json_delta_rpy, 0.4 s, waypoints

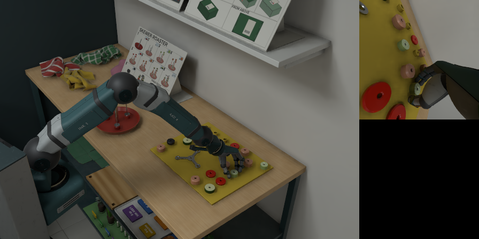R 589 -415 26, -7 -38 -92, 98 -18 0, 38, tips 15 20 124, 23 73 125, 6 73 125. Base. Camera -461 -941 1081, 66 49 -57, 60 -80 0

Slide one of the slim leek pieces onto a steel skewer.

{"arm": {"position": {"x": -0.2, "y": -0.3, "z": -0.9}, "rotation": {"roll": 0.0, "pitch": 0.1, "yaw": 0.0}, "grip": 0.25, "thumb": {"thumb_x": 0.1, "thumb_y": 7.4, "thumb_z": 0.0}, "index": {"index_x": -0.1, "index_y": -6.1, "index_z": 0.1}, "middle": {"middle_x": 0.0, "middle_y": -8.7, "middle_z": 0.0}}}
